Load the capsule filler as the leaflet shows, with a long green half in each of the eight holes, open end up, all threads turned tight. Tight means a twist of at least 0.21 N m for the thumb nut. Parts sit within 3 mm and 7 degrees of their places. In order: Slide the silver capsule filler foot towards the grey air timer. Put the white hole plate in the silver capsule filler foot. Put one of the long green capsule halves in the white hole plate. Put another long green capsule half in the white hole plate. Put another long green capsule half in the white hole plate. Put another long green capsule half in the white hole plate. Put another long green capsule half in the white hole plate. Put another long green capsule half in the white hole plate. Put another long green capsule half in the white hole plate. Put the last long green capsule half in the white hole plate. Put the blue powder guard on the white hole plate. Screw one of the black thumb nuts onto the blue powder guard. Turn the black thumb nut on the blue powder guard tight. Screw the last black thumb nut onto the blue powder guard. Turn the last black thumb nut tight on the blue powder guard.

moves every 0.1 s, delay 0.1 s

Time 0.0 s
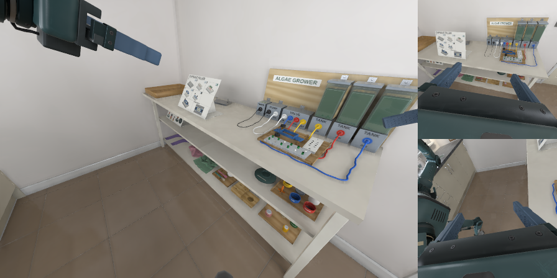C531 R578523296424552539551512585110e635538215 L469496328554535577573527437110e388531289 E505531

hold
R500497500 L500497500
R500491500e500491500 L500491500e500491500
R500483500e500482500 L500483500e500482500
R500476500e500478501 L500476500e500477500
R500473500e501479504 L500474500e502475502
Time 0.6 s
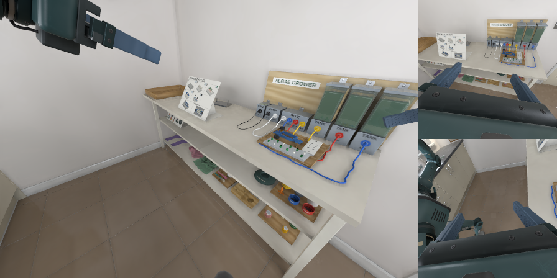C531 R578522296424552539551511585110e635538216 L469495328554535577573527437110e388531289 E505531

R500477500e500479502 L500476500e501477501
R500479500e500478499 L500479500e500479500
R500483500e499478496 L500483500e498482498
R500490500e499483494 L500490500e497488498
hold
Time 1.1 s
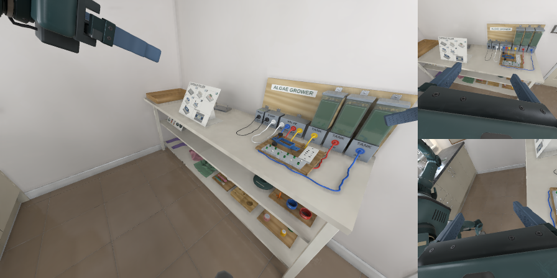C531 R578523296424552538551512585110e635537215 L469495328554535577573527437110e388531289 E505531

L500500500
hold
hold
hold
B501501500
B505502500
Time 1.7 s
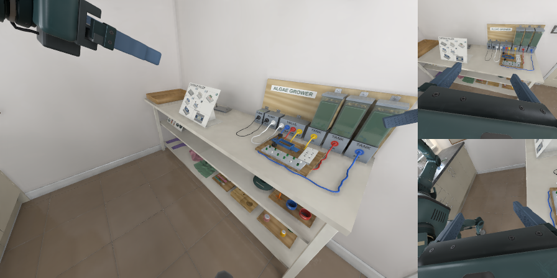C531 R578523296424552539551512585110e635537215 L469495328554535577573527437110e388531289 E505531

B510504500
B515506500
B520509500
B525511500
B530513500
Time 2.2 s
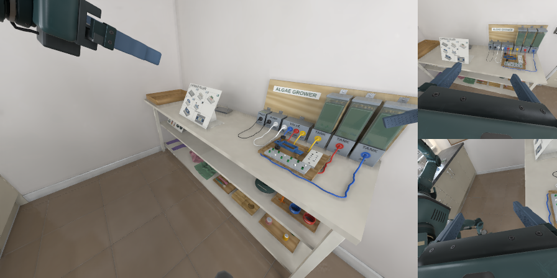C531 R578523296424552539551511585110e635537215 L469495328554535577573527437110e388531289 E505531

B534514500
B538516500
B542518500
B546520500
B549521500
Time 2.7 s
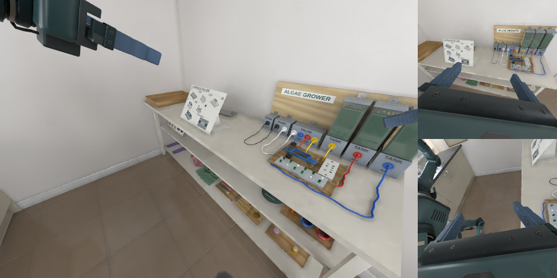C531 R578523296424552539551511585110e635537215 L469495328554535577573527437110e388531289 E505531

B552522501
B555524501
B559525500
B561526500
B563527500
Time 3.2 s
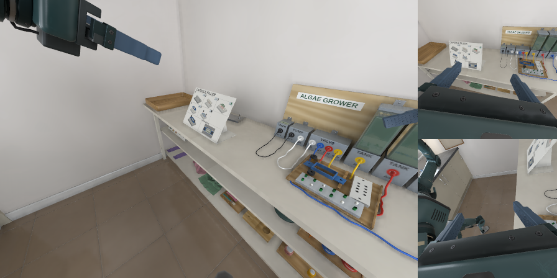C531 R578523296424552539551511585110e635537215 L469495328554535577573527437110e388531289 E505531

B564528500
B566528500
B567529500
B568529500
B567529501
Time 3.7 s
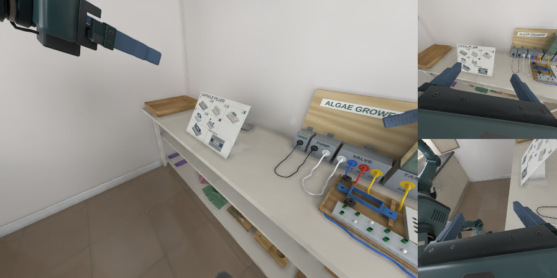C531 R578523296424552539551512585110e635537215 L469495328554535577573527437110e388531289 E505531

B567529501
B567529500
B566528500
B564527500
B564527500
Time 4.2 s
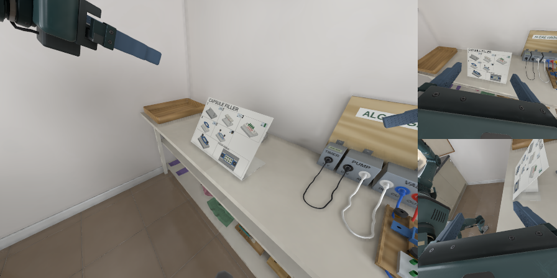C531 R578523296424552539551512585110e635537215 L469495328554535577573527437110e388531289 E505531

B561526500
B559526500
B557525500
B555523500
B551521501
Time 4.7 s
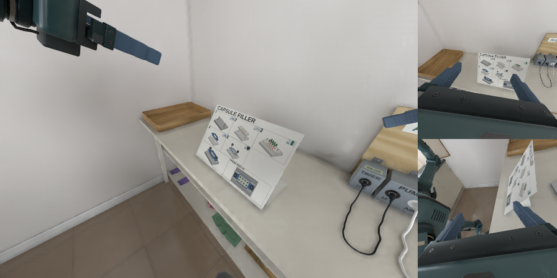C531 R578523296424552538551512585110e635537215 L469495328554535577573527437110e388531289 E505531

B547520501
B543519500
B539517500
B535515500
B531513500
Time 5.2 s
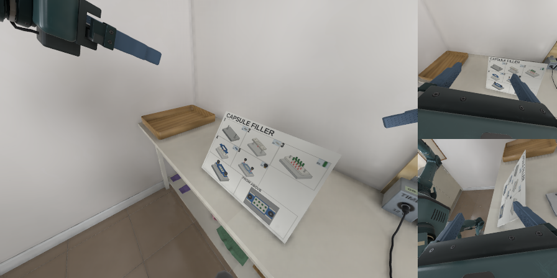C531 R578523296424552538551512585110e635537215 L469495328554535577573527437110e388531289 E505531

B527511500
B522509500
B517508500
B511506500
B507503500
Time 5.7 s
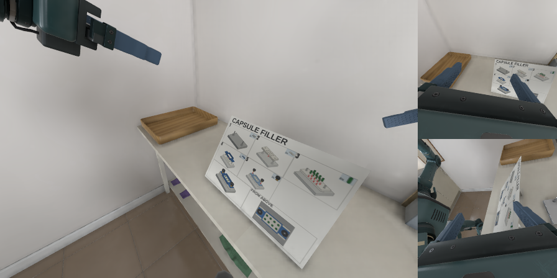C531 R578523296424552538551512585110e635537215 L469495328554535577573527437110e388531289 E505531

hold
hold
hold
hold
hold
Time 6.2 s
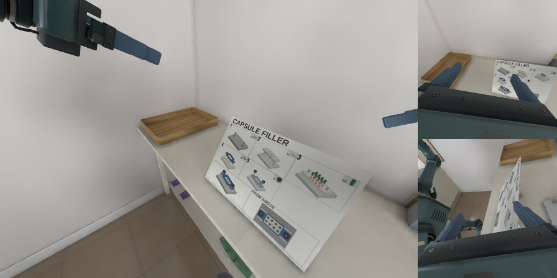C531 R578523296424552538551512585110e635537215 L469495328554535577573527437110e388531289 E505531

hold
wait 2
E489503
E465509
E432517
E400525
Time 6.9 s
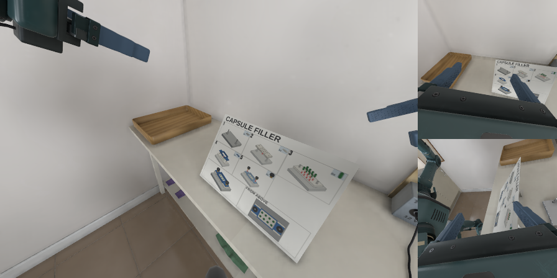C533 R569523305420552529540512591110e635537232 L457495324544535583580527446110e381530275 E498533

E375531
E362535
E363534
E377531
E403524
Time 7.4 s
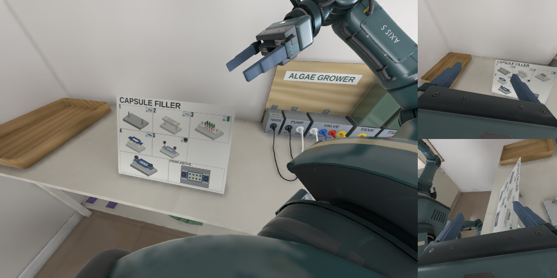C543 R502519332420552470472512595110e600533319 L405491275481535592596527510110e378526188 E458543

E439515
hold
hold
hold
hold
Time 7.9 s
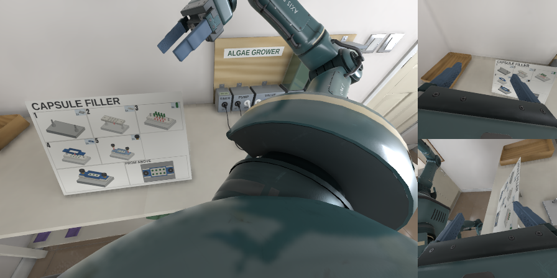C546 R481517331428552454453512587110e579532339 L397490254462535585592527530110e389525164 E446546

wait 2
R496503508500502499497
R492506518501505498492
R488509529501508497500
R484512538501511496493
R482515542501513495500
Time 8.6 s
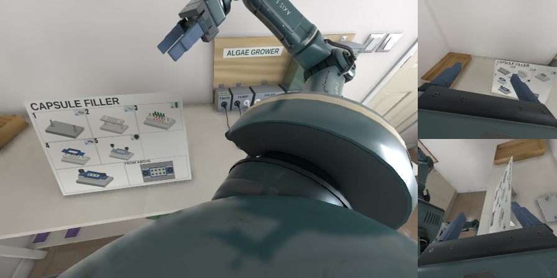C546 R477520340426555461461512591097e574533342 L397490254462535585592527530110e389525164 E446546

R481516543502513495494
R481517543502513494500
R480518542502514494494
R480521541502514495500
R480523539502514495493
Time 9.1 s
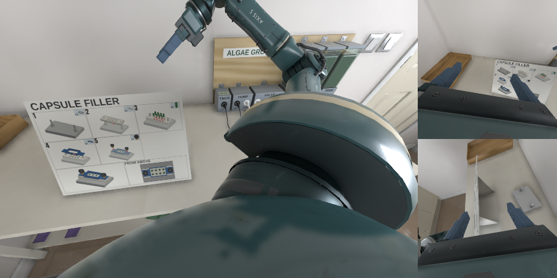C546 R466530364425564481486513598083e563537349 L397490254462535585592527530110e389525164 E446546

R480525537502515494500
R480528536502515494493
R480530534502515495500
R480532531502515494493
R479534528502515494500
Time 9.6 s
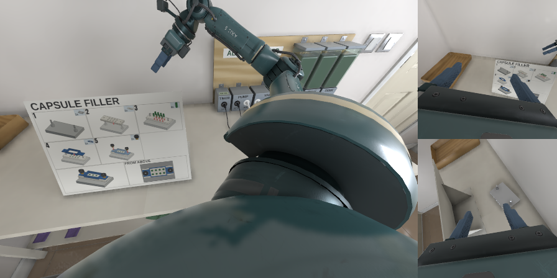C546 R455545384430571503515510598064e552540353 L397490254462535585592527530110e389525164 E446546

R480536526502514494494
R481537523502514495500
R481537520502513495494e480506503
R482537517502510496500
R482537514502509497494
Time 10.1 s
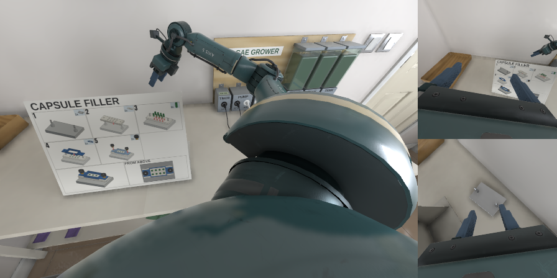C546 R445564397441578521540505592050e540545355 L397490254462535585592527530110e389525164 E446546

R483537512501508497500
R483537510501507497496
R486535509501507498500
R489532507501506498500
R494526504
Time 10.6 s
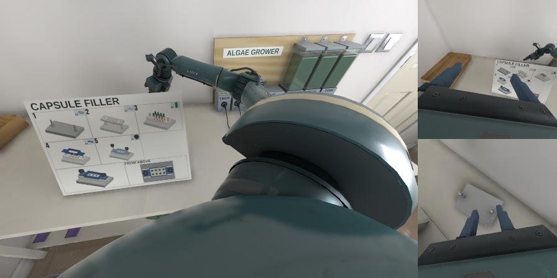C546 R436584403449581531552501585040e530551354 L397490254462535585592527530110e389525164 E446546

R497519501
R500510500
R500503500
hold
hold
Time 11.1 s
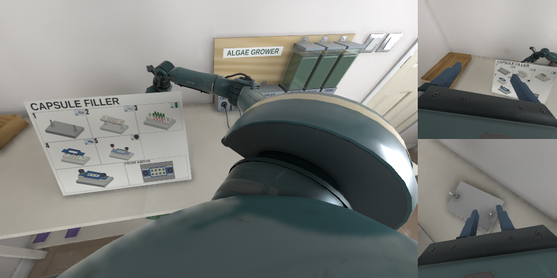C546 R435591404450581532553500585040e529553354 L397490254462535585592527530110e389525164 E446546

hold
R499508501
R498516503499500499496
R498521503
R497520503500500500496
R498518502
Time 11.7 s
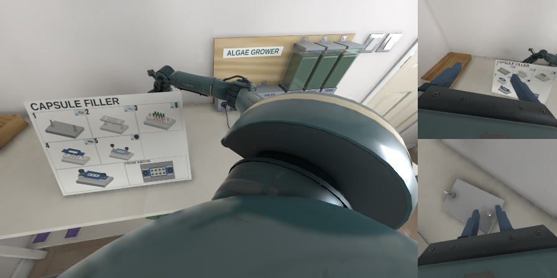C546 R434598405451581531553500585035e527556353 L397490254462535585592527530110e389525164 E446546

R499515501
R500512501
R501510500
R501507500
R500502500
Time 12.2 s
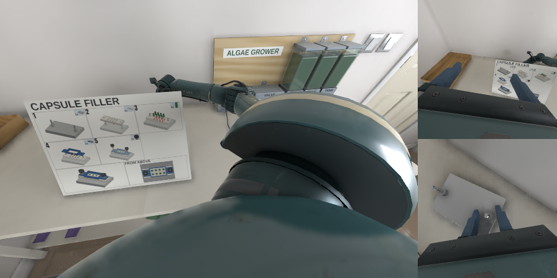C546 R434605406451581531553500585035e526558353 L397490254462535585592527530110e389525164 E446546

hold
R500499500500500500465
R500500500
hold
hold
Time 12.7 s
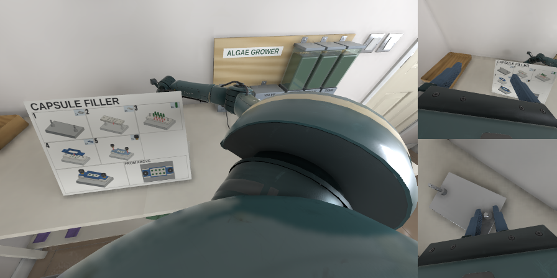C546 R434605406451581531553500584017e526558353 L397490254462535585592527530110e389525164 E446546

hold
hold
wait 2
R505500499500502500500
R510500497500504500500
R515500496499506500500
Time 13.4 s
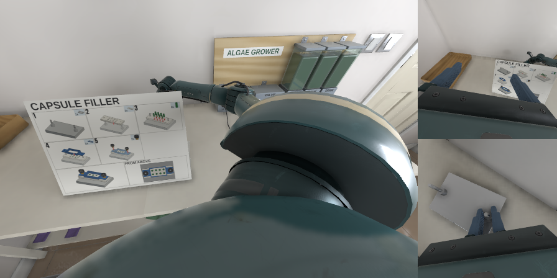C546 R435605405450580533556500583017e529558352 L397490254462535585592527530110e390525164 E446546

R519499495499505499500
R522499495499505498500
R524499496499506498500
R529498497499508497500
R533497496499510498500
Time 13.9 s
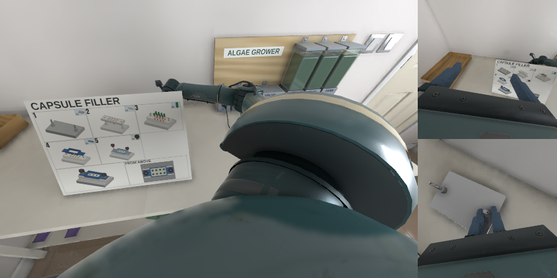C546 R442606402453580537563501578018e537557352 L397490254462535585592527530110e390525164 E446546

R536497496499510498500
R536497495500509499500
R537497495499509498500
R536497494500509499500
R538497495500509499500
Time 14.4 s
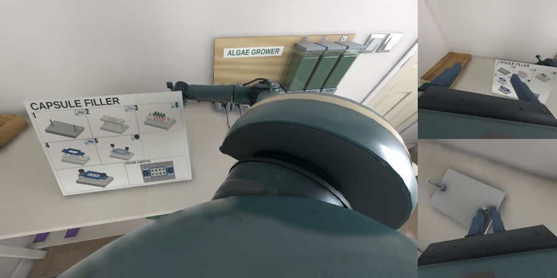C546 R456606398459581543573501568018e550554351 L397490254462535585592527530110e390525164 E446546

R539496495500509499500
R536500496500508498500
R521502494499505500500
R509500497
hold
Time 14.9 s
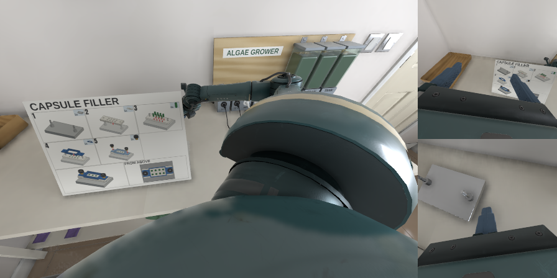C546 R470605395465581547581501559000e560549349 L397490254462535585592527530110e389525164 E446546

R500500500
R500500500500500500510
R495499499498502498500
R490498499495505496518
R485497498492507495500
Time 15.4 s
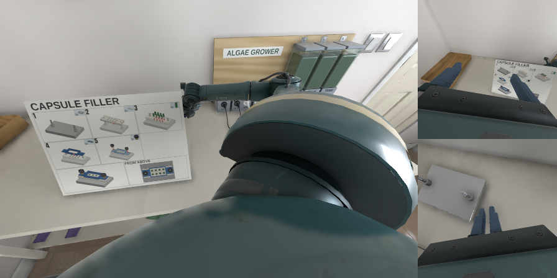C546 R468605395469584545583500556019e556550350 L397490254462535585592527530110e389525164 E446546

R484497498492508495513
R484497498491508495500
R485497498491508494505
R486498502494506495500
R488498505497503498500
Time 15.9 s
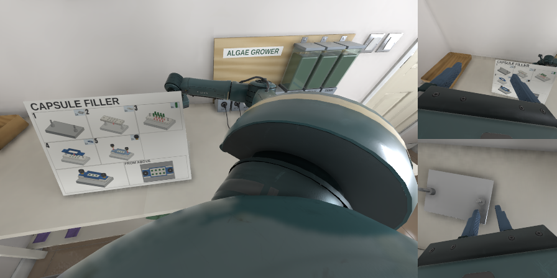C546 R459603394483592535590500544035e540555353 L397490254462535585592527530110e389525164 E446546

R491499509498501499500
R493500512
R493500512
R494500511
R496500507
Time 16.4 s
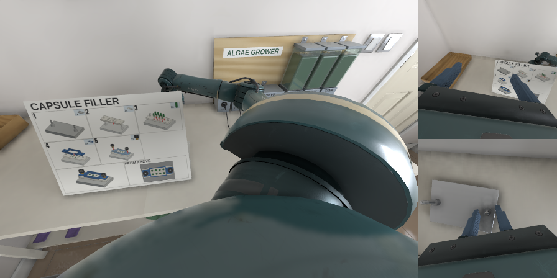C546 R455603400484593533590500543035e533556353 L397490254462535585592527530110e389525164 E446546

R499500503
hold
R500500500501500500465
hold
hold
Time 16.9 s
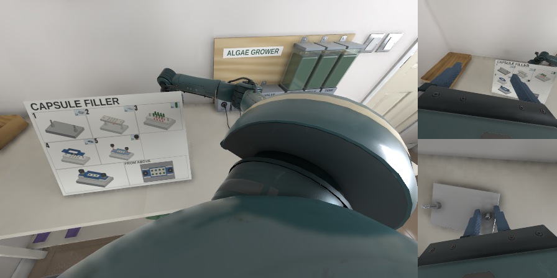C546 R455603401484593534590500543020e533556353 L397490254462535585592527530110e389525164 E446546

hold
hold
hold
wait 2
R505500499500501500500
R510499498500502500500
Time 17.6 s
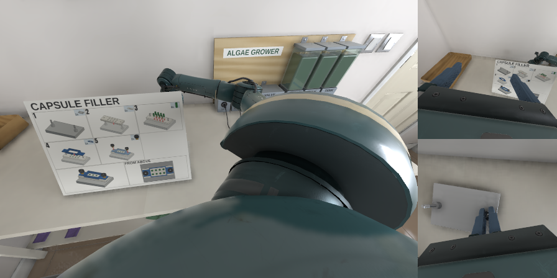C546 R455603401483593534590500543007e533556353 L397490254462535585592527530110e389525164 E446546

R514499497
R518499496499502499500
R520499496499503498500
R523498496499504499500
R527498495499505499500
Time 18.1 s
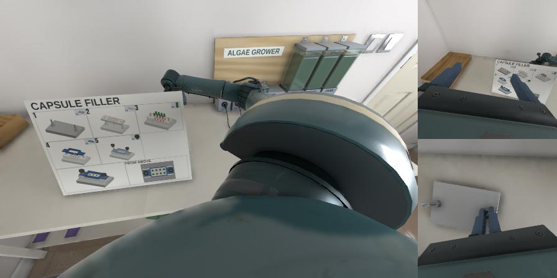C546 R460603398484592535591501540008e539555353 L397490254462535585592527530110e390525164 E446546

R530497495500505499500
R531496494499506499500
R533495494499506499500
R532495493500506499500
R533494493500506499500
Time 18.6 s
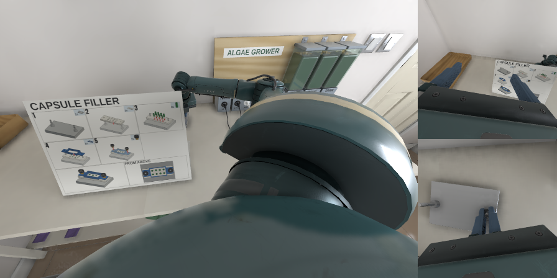C546 R473604395487593535595500533008e551552351 L397490254462535585592527530110e390525164 E446546

R533494492500506500500
R533494492501506500500
R532494492500506500500
R532494493500506500500
R531494493501506500500
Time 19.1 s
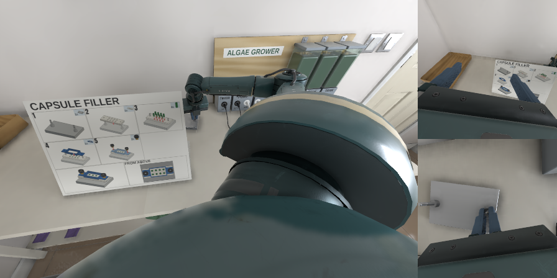C546 R488604390491593536597500523008e564545348 L397490254462535585592527530110e390525164 E446546

R530494493501506500500
R530494493500506499500
R530494493500506500500
R527494494501505500500
R522493495501504500500
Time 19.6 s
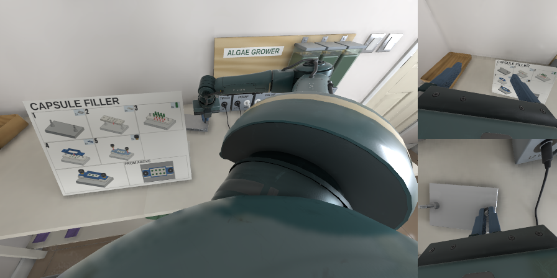C546 R500604386494593536599501515007e573537343 L397490254462535585592527530110e389525164 E446546

R519493496501503499500
R518493496501503500500
R517494496501503500500
R515494496501503500500
R511494498
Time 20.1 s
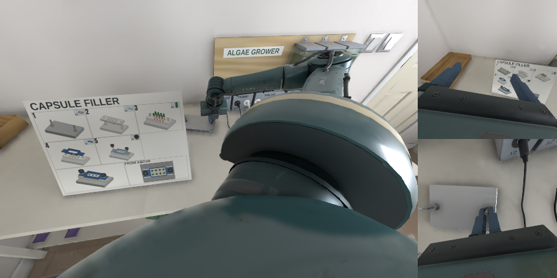C546 R507604384496593537599500511008e577532340 L397490254462535585592527530110e389525164 E446546

R507494499
hold
hold
hold
R503494500501501499526
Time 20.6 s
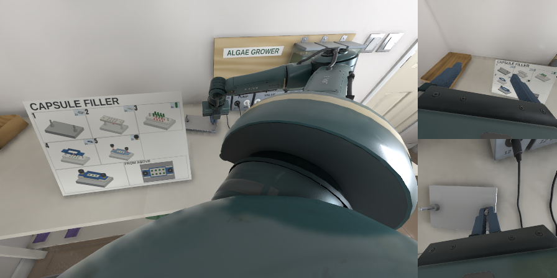C546 R508604384496593537599501510007e578531339 L397490254462535585592527530110e389525164 E446546

hold
R501497499500500500500
hold
hold
hold
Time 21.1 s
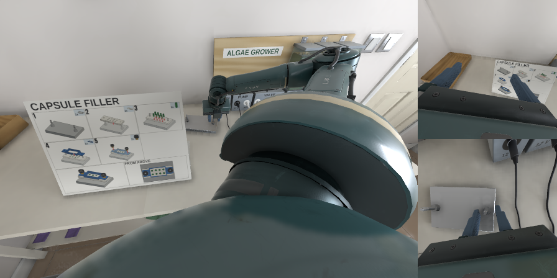C546 R509603384496593537600500510033e578531339 L397490254462535585592527530110e389525164 E446546

R500498500
R500491500
R499483501
R498477503
R497474507
R492475517500499500500
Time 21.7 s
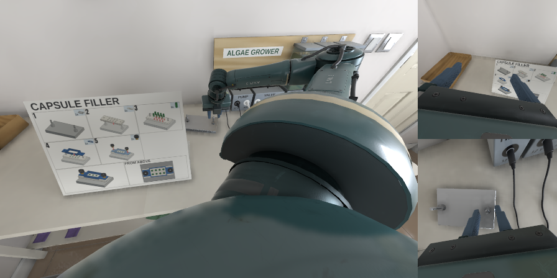C546 R508595385496593537599500510033e579530339 L397490254462535585592527530110e389525164 E446546

R487479525500498500500
R488486524
R492492517500499500500
R496495509
hold
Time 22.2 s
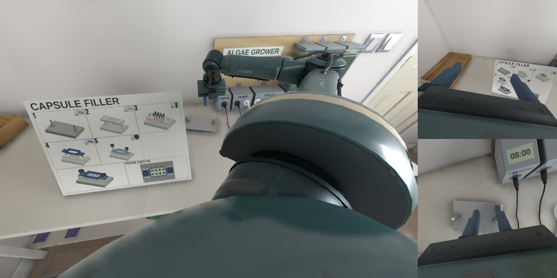C546 R503586395495593537599500512033e573535343 L397490254462535585592527530110e389525164 E446546

hold
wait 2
B500500499
B500499494
B501498484
B501498472
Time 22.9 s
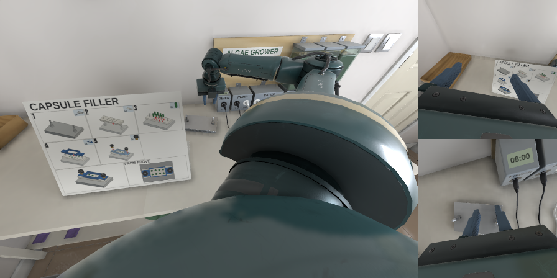C546 R503586396495593537599500512033e574535343 L397490254462535585592527530110e389525165 E446546

B501497461
B502495451
R500500500 B503494442
B503494435
B502494430
